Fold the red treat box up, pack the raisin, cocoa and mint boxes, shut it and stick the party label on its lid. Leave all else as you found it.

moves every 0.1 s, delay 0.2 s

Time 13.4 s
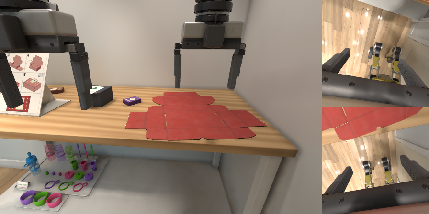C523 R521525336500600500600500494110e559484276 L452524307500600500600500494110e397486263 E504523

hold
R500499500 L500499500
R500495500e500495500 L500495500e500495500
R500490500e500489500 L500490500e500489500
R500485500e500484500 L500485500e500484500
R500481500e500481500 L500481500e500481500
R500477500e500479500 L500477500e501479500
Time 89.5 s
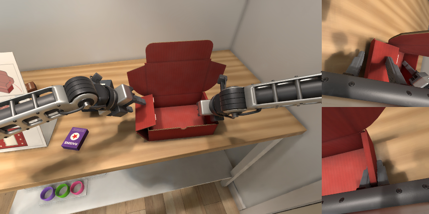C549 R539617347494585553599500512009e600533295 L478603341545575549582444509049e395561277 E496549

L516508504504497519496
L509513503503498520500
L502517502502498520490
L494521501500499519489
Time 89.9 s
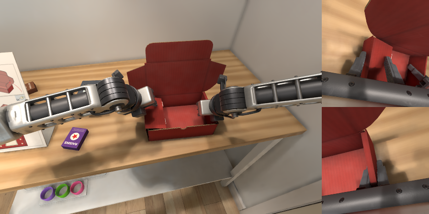C549 R539617347494585553599500512009e599533295 L487604342523581555594467510043e409562287 E496549

L493524501498501517490
L492524501498500514490
L495523501498500510481
L496518502
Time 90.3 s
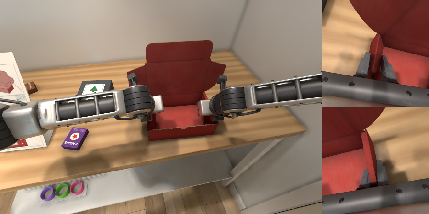C549 R539617347494585553599500511009e599533296 L485610342502583556599491510025e415561291 E496549

L501514502497501501497
L501516502
L501520502
L502522502
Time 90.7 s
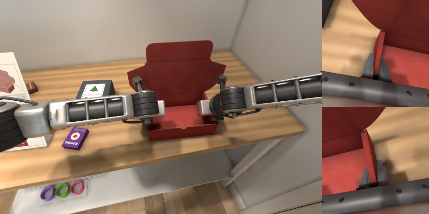C549 R539617348494585553599500511009e599533296 L483613342493583556599500511010e418562292 E496549

L502522501
L502523501
L502525501
L502525501
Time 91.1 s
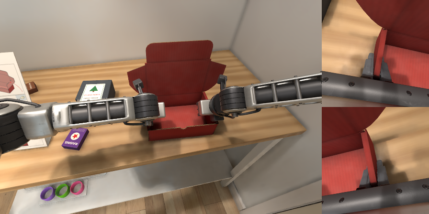C549 R539617348494585553599500511009e599534296 L483616343493583556599500512009e419563292 E496549

hold
hold
R502518502502501500520 L502522502499502499520
hold
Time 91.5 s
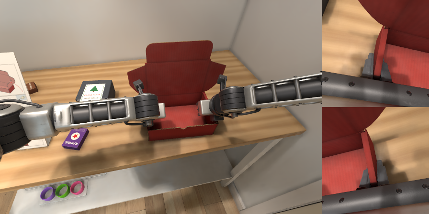C549 R539617348494585553599500511009e599534296 L483617342493584554599501512010e419563292 E496549

L501521502500501500500
R502518502 L500520503
hold
hold
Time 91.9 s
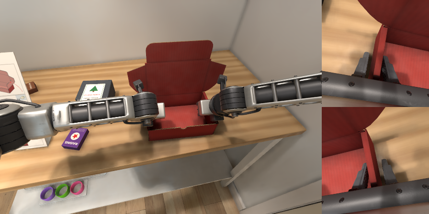C549 R539617348493585552599501512029e599533296 L484617342495585552599499510030e418563292 E496549

R503505502 L499506503
R503492501 L499491503
R503472499 L500470500
R503456494 L500454492e496486504
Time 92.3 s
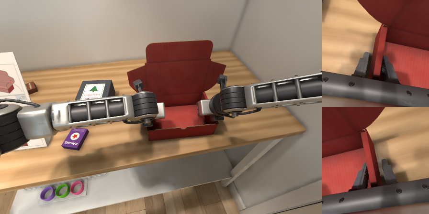C549 R539617347493586551599501512029e600533295 L484617341496586551599499510030e418562291 E496549

R504456483 L498456478
R507464475499500500508 L494465470500501500510
R519473472493500499500 L478480471496503500500
R530480473488500498510 L461494477493504500519
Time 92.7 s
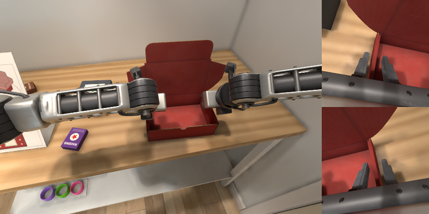C549 R540602342494584554599500511029e605526290 L484602336494584554599500511030e416558292 E496549

R536488477485500498500 L451504484492505501500
R539493481483500498508 L448508488491506501510
R540494484482500498500 L448509490491506500500
R538494485483499499505 L449509490492506500509
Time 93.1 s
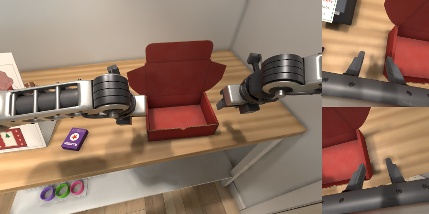C549 R554592330496592538599499511055e617522273 L467597325497589546600501503058e395552282 E496549

R530495487486499499500 L449509490492505500500
R522496490490500499500 L449508490491505500509
R512498495 L449508490491506501500
L451508490492506501504
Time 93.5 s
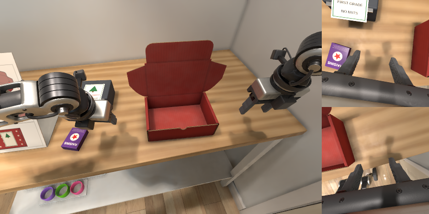C549 R567589325497598518599500512060e620522266 L447600321501593536600501496068e382548270 E496549

L460507492494504500500
L471505495495503500500
L485503497
L495501499
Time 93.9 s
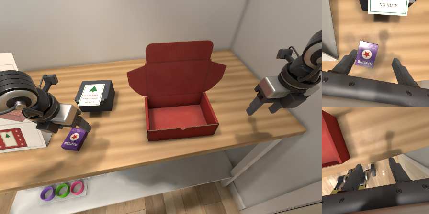C549 R570589323498599514599500512060e621522265 L425603317503597524599500487081e372541253 E496549

hold
hold
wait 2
L500500498
hold
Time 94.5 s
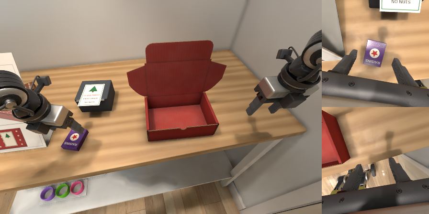C549 R570589323498599514599500512060e621522265 L423604316503597522599500486081e372541252 E496549

hold
hold
L500511500
L500521500500500500497
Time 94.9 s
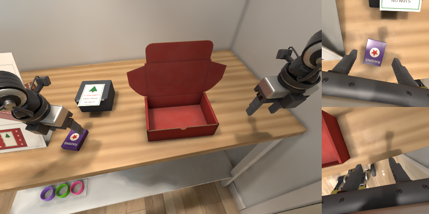C549 R570589323498599514599500512060e621522265 L423604316503597522599500486081e371541252 E496549

L501528500
L500530500
L500525500500500500497
L500517500
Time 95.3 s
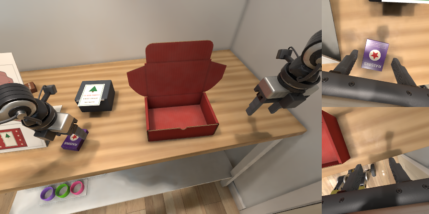C549 R570589323498599514599500512060e621522265 L423613316503597522599500486078e372543252 E496549

L500509500500500500497
hold
L500500500500500500497
hold
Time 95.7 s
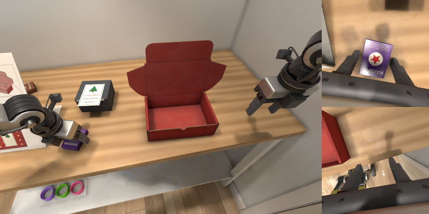C549 R570589323498599514599500512060e621522265 L423619316503598522599500486072e373546253 E496549

L500500500500500500497
hold
L500500500500500500497
hold
